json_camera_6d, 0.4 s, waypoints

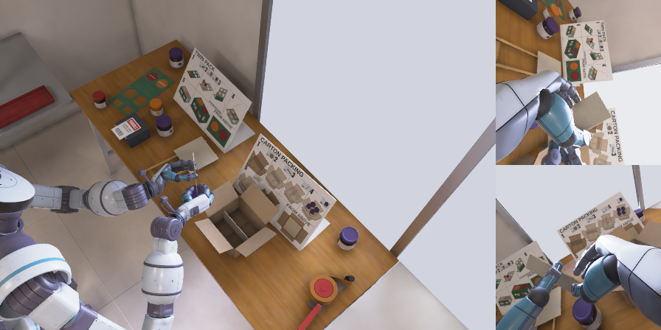R -203 95 1838, -14 -45 88, 99 -9 11, 18, tips 22 41 152, 30 78 154, 6 81 154. L -218 24 1851, 99 -10 13, 16 46 -87, 66, tips 22 -14 153, 30 -101 154, 6 -100 154. Base. Camera 1828, 5 -54 -84
{"right": {"position": [-0.203, 0.095, 1.838], "rotation": [-0.034, -0.888, -0.459, 0.990, -0.092, 0.105], "gripper": 0.018, "thumb": [0.022, 0.041, 0.152], "index": [0.030, 0.078, 0.154], "middle": [0.006, 0.081, 0.154]}, "left": {"position": [-0.218, 0.024, 1.851], "rotation": [-0.026, -0.883, -0.469, 0.158, 0.460, -0.874], "gripper": 0.066, "thumb": [0.022, -0.014, 0.153], "index": [0.030, -0.101, 0.154], "middle": [0.006, -0.100, 0.154]}, "base": [0.000, 0.000, 0.000]}

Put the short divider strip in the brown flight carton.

{"right": {"position": [-0.205, 0.090, 1.847], "rotation": [-0.034, -0.888, -0.460, 0.990, -0.092, 0.104], "gripper": 0.020, "thumb": [0.022, 0.038, 0.153], "index": [0.030, 0.078, 0.155], "middle": [0.006, 0.079, 0.154]}, "left": {"position": [-0.218, 0.024, 1.851], "rotation": [-0.026, -0.882, -0.470, 0.157, 0.461, -0.873], "gripper": 0.051, "thumb": [0.021, -0.019, 0.152], "index": [0.030, -0.098, 0.154], "middle": [0.006, -0.099, 0.154]}, "base": [0.000, 0.000, 0.000]}
